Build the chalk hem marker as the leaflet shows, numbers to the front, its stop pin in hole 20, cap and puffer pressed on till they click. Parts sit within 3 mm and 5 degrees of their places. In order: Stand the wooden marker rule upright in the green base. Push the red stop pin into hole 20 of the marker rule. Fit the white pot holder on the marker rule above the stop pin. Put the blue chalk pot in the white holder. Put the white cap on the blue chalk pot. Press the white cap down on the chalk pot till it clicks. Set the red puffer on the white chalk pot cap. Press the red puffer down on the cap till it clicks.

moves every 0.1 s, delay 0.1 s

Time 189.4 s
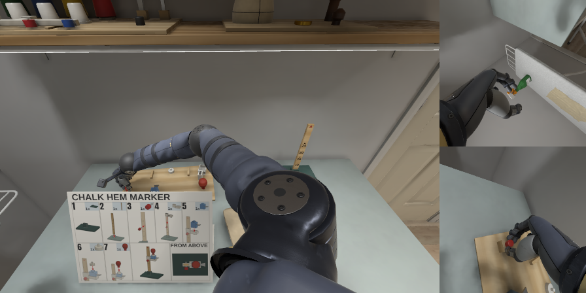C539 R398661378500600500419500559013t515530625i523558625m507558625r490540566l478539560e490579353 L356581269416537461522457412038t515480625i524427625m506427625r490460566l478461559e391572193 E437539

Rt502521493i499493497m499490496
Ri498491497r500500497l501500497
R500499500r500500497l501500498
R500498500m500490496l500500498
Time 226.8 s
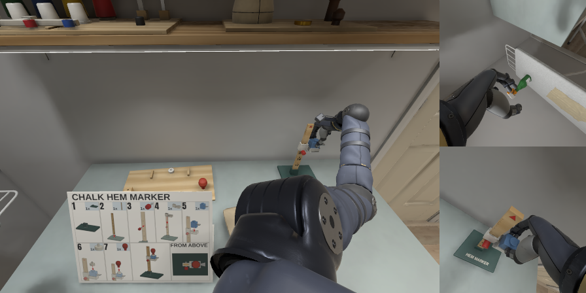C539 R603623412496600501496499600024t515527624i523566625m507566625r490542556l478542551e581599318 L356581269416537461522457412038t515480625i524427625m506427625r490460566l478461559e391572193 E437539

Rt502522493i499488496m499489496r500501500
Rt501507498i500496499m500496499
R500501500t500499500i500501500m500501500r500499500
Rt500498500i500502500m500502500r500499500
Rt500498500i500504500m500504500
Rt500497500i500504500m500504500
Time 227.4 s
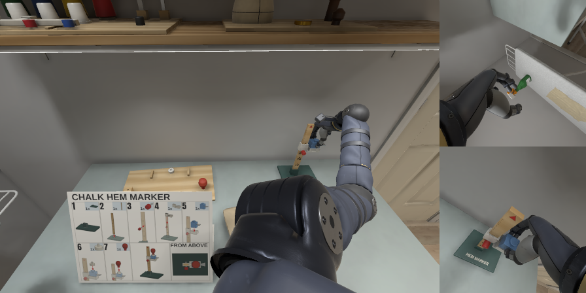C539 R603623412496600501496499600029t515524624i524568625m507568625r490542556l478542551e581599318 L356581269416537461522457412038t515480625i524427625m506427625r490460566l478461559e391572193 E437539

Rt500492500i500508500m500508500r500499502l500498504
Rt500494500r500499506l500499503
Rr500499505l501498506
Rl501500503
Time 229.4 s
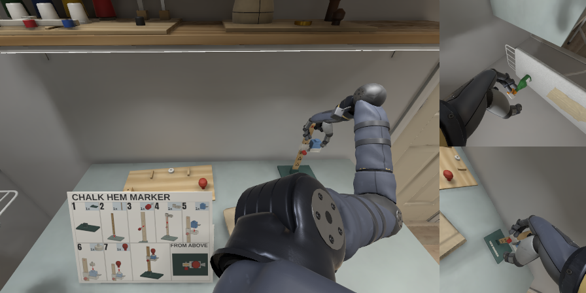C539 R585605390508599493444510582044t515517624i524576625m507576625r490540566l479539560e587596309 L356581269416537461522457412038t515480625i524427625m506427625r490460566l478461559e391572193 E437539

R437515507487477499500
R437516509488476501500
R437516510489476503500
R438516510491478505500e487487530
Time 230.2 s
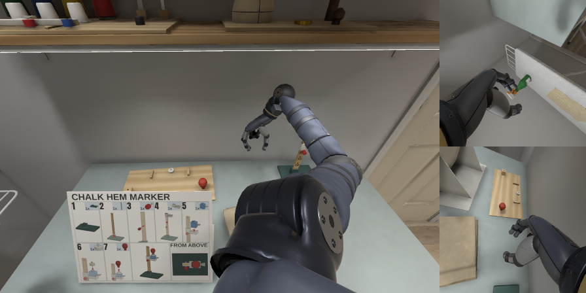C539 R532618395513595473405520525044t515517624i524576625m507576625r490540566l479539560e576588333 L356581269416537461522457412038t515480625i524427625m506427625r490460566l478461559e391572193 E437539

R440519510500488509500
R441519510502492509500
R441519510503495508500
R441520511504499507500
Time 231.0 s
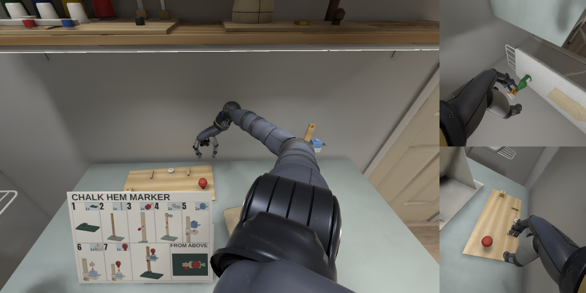C539 R481635403500598480401502511044t515517624i524576625m507576625r490540566l479539560e554587349 L356581269416537461522457412038t515480625i524427625m506427625r490460566l478461559e391572193 E437539

R440521513508510501500e460518505
R440522513508511499500e455520502
R440522513508512499500e450520499 L500500499
R444521512508512499500e451517497
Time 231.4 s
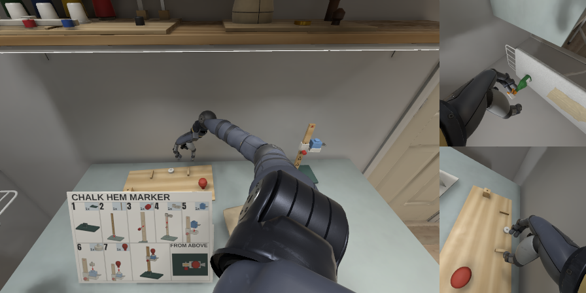C539 R456645409498600490403501525044t515517624i524576625m507576625r490540566l479539560e536594352 L356581269416537461522457412038t515480625i524427625m506427625r490460566l478461559e391572193 E437539

R451521511508511498500
R466521508506508498500
R479520506504505499500
R491516503
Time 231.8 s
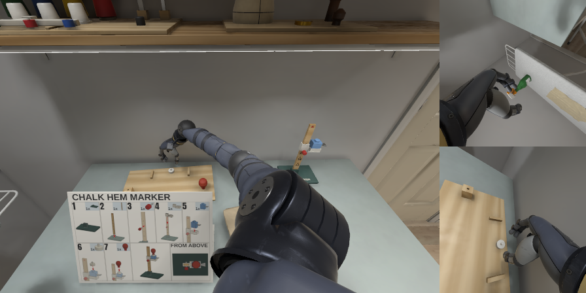C539 R438655413500600499407501538044t515517624i524576625m507576625r490540566l479539560e515600350 L356581269416537461522457412038t515480625i524427625m506427625r490460566l478461559e392572193 E437539

R497510501
hold
R500501500
hold
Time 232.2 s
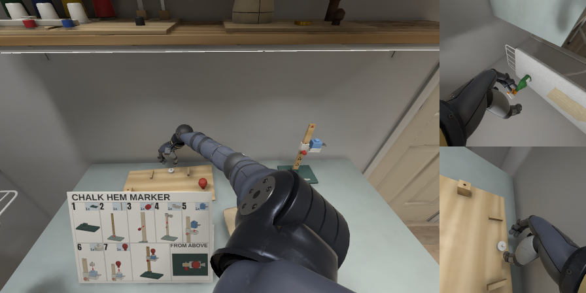C539 R437658413500600500408500538044t515517624i524576625m507576625r490540566l479539560e514601349 L356581269416537461522457412038t515480625i524427625m506427625r490460566l478461559e391572193 E437539

hold
R500504500
R500508500
R500514500
R500519499
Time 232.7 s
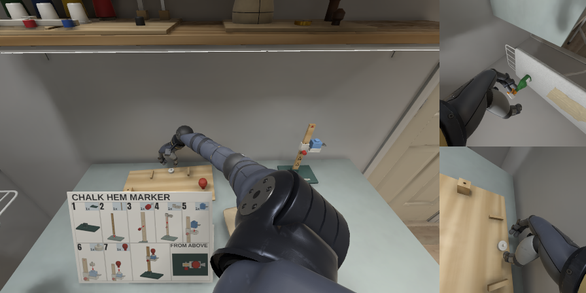C539 R437660413500600500408500538044t515517624i524576625m507576625r490540566l479539560e513601349 L356581269416537461522457412038t515480625i524427625m506427625r490460566l478461559e391572193 E437539

R500520499
R500516500
R500511500
R501506500
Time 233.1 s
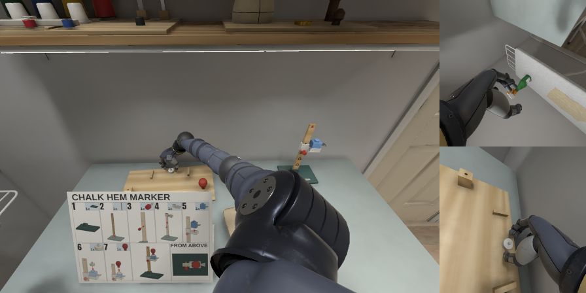C539 R437668413500600500408500538044t515517624i524576625m507576625r490540566l479539560e510603347 L356581269416537461522457412038t515480625i524427625m506427625r490460566l478461559e391572192 E437539

hold
R500500500
hold
hold
Rt500504500i500496500m500496500
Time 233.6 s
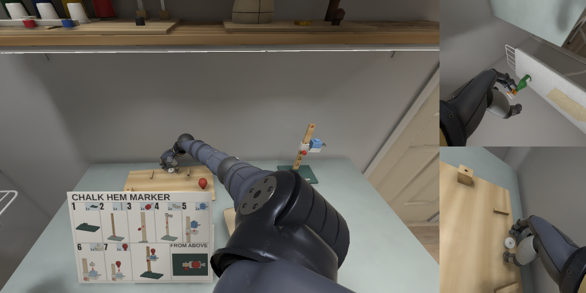C539 R437669413500600500408500538044t515517624i524576625m507576625r490540566l479539560e509603347 L356581269416537461522457412038t515480625i524427625m506427625r490460566l478461559e391572193 E437539

Rt500511500i500488500m500488500
Rt500511500i500488500m500488500
Rt500510500i500492500m500493500
Rt500498501m500495500
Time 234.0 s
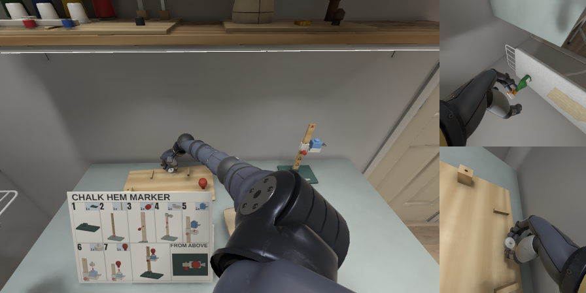C539 R437669413500600500408500538025t515526624i524566626m507566625r490540566l479539560e509603347 L356581269416537461522457412038t515480625i524427625m506427625r490460566l478461559e391572193 E437539

Rt501509498i499494498m499495498r500500499l500500499
Rt503522492i498488496m499489495r500500497l500500497
Rt504533486i498485494m499487493l501500497
Rt503531488r500500497
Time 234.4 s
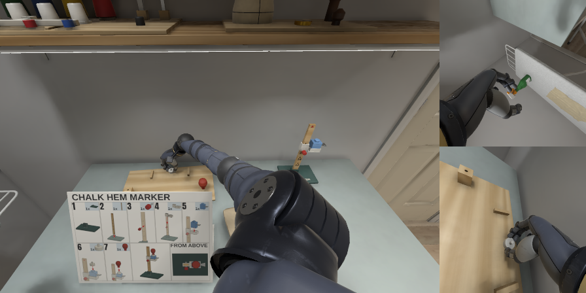C539 R437669413500600500408500538021t515528624i524564625m506564625r490540564l479539558e509603347 L356581269416537461522457412038t515480625i524427625m506427625r490460566l478461559e391572193 E437539

R500498500t503531488i498483495m500485494r500500497l501501497
R500494500i497482494
R502487499t503527489r500500497l500500498
R505478499t504527489m499486494r500500497l500500498 L500500501
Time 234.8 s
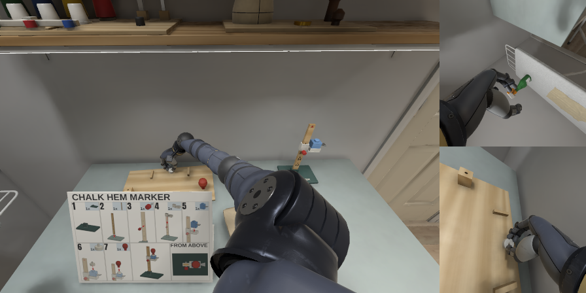C539 R437667413500600500408500538013t515533623i524560624m507561624r491540561l479540555e509602347 L356581269416537461522457412038t515480625i524427625m506427625r490460566l478461559e391572193 E437539

R515469497500498500500t503522492i497488496m499488495l500500498
R526465493499495500500t502514496i498493498m499493497r500501497l500501498
R539465490498494499500t502511497i499494499m500494498l500501498
R549468488498493499500t501510497i499495499m500495498r499501499
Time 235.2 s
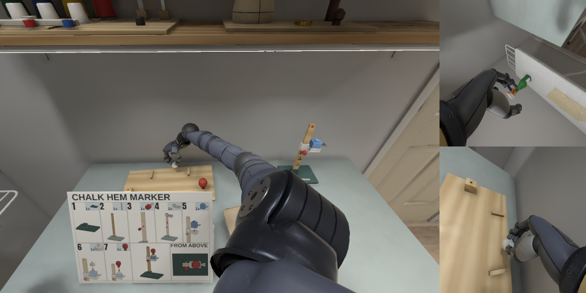C539 R445654411500600500406500534013t515532623i523560625m506560624r491541557l479540552e522600350 L356581269416537461522457412038t515480625i524427625m506427625r490460566l478461559e392572193 E437539

R554470488497493499500t501509498m500496499r499501499l500501499
R556470488496495499500t501507498i499496499m500498499r499502499e554476498
R554471488496497498500t501506498i499497499e549475495 L500500499
R553472488497498498500t500504499i500498499m500499500e545477491
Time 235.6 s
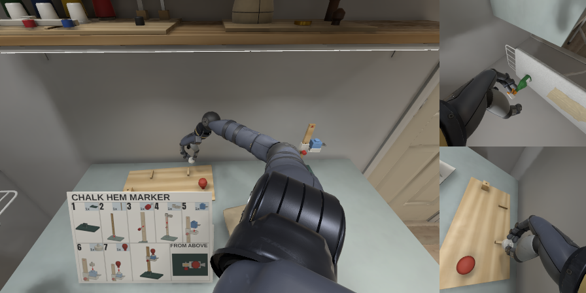C539 R471640406503600496404504526014t515531624i524560625m506559624r490542556l478541551e551589350 L356581269416537461522457413038t515480625i524427625m506427625r490460566l478461559e391572193 E437539

R554472489497500498500e540486486
R556473490496502497500t501508498i499496499m500498499e534499480
R558474491496505497500t501510497i499495498m500497498
R559474491497507497500t501511497i499494498m500495498
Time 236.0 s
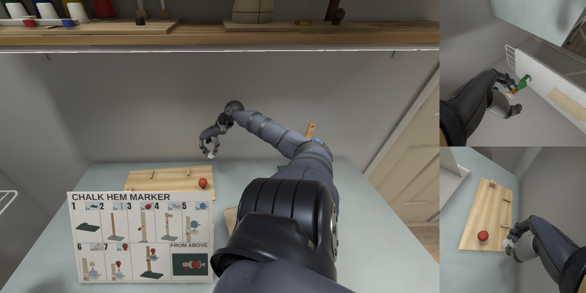C539 R492629402506600493404508527014t515531624i524560625m506559624r490543556l478541551e563586344 L356581269416537461522457413038t515480625i524427625m506427625r490460566l478461559e391572193 E437539

R560475491497509497500
R561476491498510497500t501513496i499493498 L500500500
R561477491498512497500
R561478491499514498500t501511497i499494499
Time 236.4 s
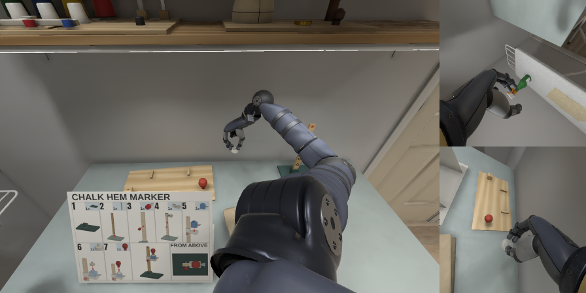C539 R517618398508599489409511540013t515531624i524559625m506559625r490543556l478541551e574590334 L356581269416537461522457412038t515480625i524427625m506427625r490460566l478461559e391572193 E437539

R561479491500515498500t501510498i499495499m500496499
R562480490501516498500t501508498i499496499
R562481490502518498500t501506498i499497499m500498499
R563482491503519499500t501504499m500499499r500500501l500500501
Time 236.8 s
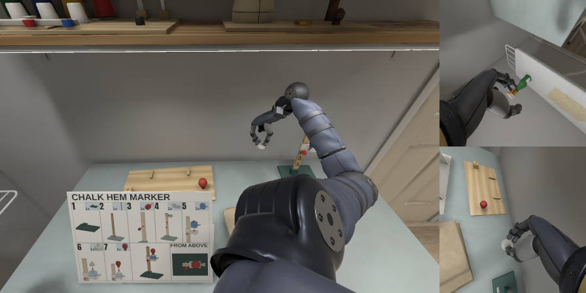C539 R542609394507599489420513559013t514531624i524560625m506559625r490543556l478541551e582593323 L356581269416537461522457413038t515480625i524427625m506427625r490460566l478461559e391572193 E437539

R564483491504520499500t501503499i499498499r500500502l500500502
R564484491505521500500t501502500m500501500r500499503l501499502
R564485493507521500500t501501500i500499500r500499503l501499503
R564487494507522500500t501503500r500499503
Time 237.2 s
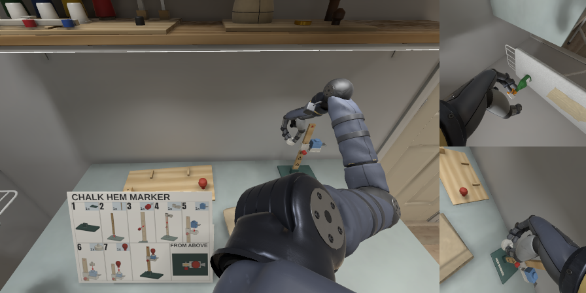C539 R569602391505600494441507581014t515530624i523560625m506559624r490542558l478541553e587594312 L356581269416537461522457412038t515480625i524427625m506427625r490460566l478461559e391572193 E437539

R563490497508523500500t500503499i500498500m500499500e500508487
R562493502508524501500m500498500e497509494
R555501513507523503500r500500501l500500501e497504502
R547509523505521503500t500502500m500499500e491504516
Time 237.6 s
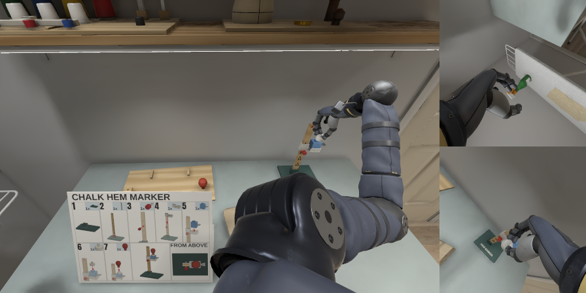C539 R595598392502600504472496596014t515530624i524560626m506559625r490541561l479540555e588596306 L356581269416537461522457412038t515480625i524427625m506427625r490460566l478461559e391572193 E437539

R530517534501517504500t500502500r500500502l500499501e488500528
R513524541497512504500t500501500l501499501e490493531
R502527537495507503500r500499502l501499502
R496526527496503502500
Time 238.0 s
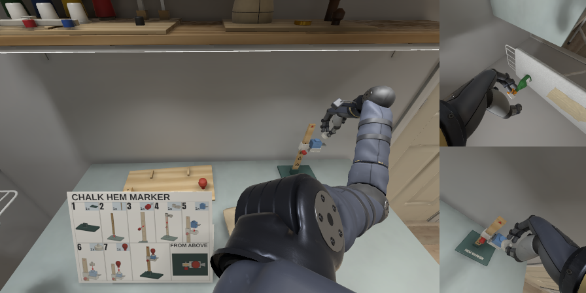C539 R606607408496600502494497600014t514530624i524560626m506558625r490541563l479539557e584594318 L356581269416537461522457412038t515480625i524427625m506427625r490460566l478461559e391572192 E437539

R495521514498501502500
R498515505i500499500
R499509501
R499504500r500500501
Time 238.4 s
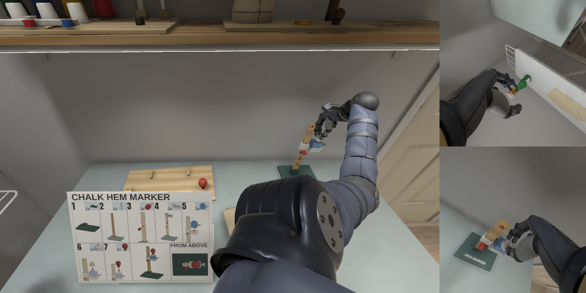C539 R604614412494600500495499600014t514530624i524560626m506558625r490540564l479539558e582594320 L356581269416537461522457412038t515480625i524427625m506427625r490460566l478461559e391572193 E437539

R500502500
Rm500500501
hold
Rl500500501
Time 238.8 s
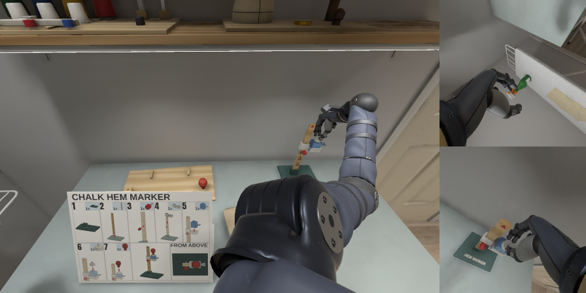C539 R604614412495600501495499600014t514530624i524559626m506558625r490540564l479539558e582595320 L356581269416537461522457412038t515480625i524427625m506427625r490460566l478461559e392572193 E437539

R500500500
R500498500
R500496500
R500496500t501501500
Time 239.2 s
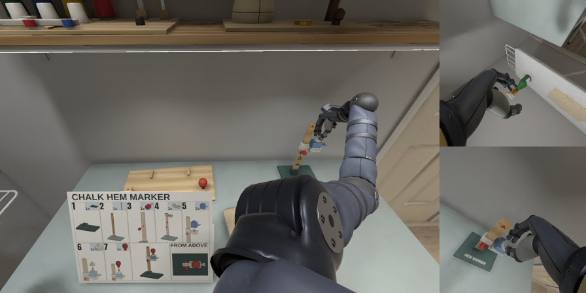C539 R604614412495600501495499600014t514530624i524559626m506559626r490540565l479539559e582595320 L356581269416537461522457412038t515480625i524427625m506427625r490460566l478461559e391572193 E437539

Rt501502500i500503500m500503499
Rt500501500r500500501l500500501
Rm500503500
Rr500500501
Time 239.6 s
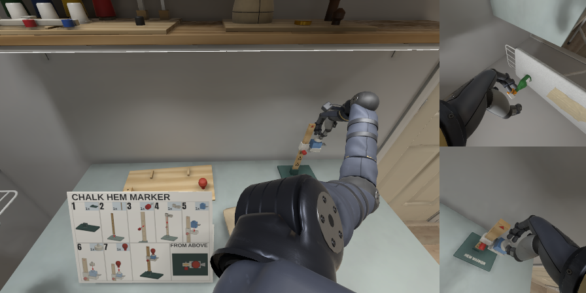C539 R604613412495600501495499600014t515532624i524561626m506561625r490540565l478539559e582594320 L356581269416537461522457412038t515480625i524427625m506427625r490460566l478461559e391572193 E437539

Rt500497500i500504500m500504500
R500499499499501500500t500488500i500512500m500512500
R500499498t500486500i500514500m500514500
R500500497499501500500
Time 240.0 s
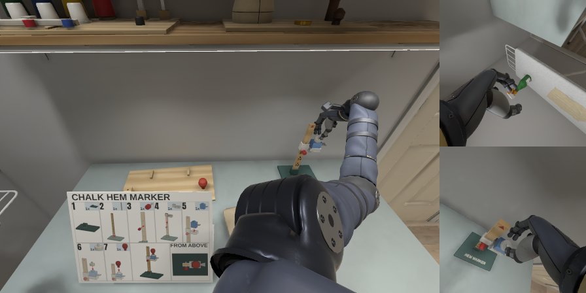C539 R604613412495600500496500600029t515525624i524569626m506569625r490540566l478539560e582594320 L356581269416537461522457412038t515480625i524427625m506427625r490460566l478461559e391572193 E437539

R500500497499502500500
R500500498
R500501499
R500503500
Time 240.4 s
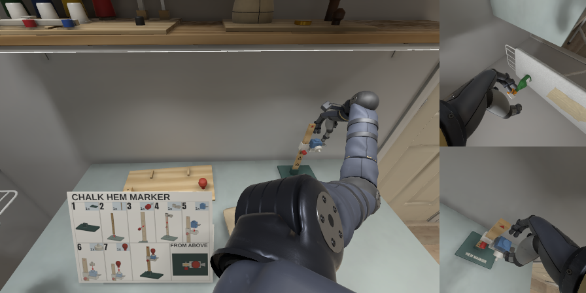C539 R604613411495600499498501600044t515518624i524576626m506577625r490540566l478539560e582595320 L356581269416537461522457412038t515480625i524427625m506427625r490460566l478461559e391572193 E437539

R499506500
R499507500
R500506500
R500504500
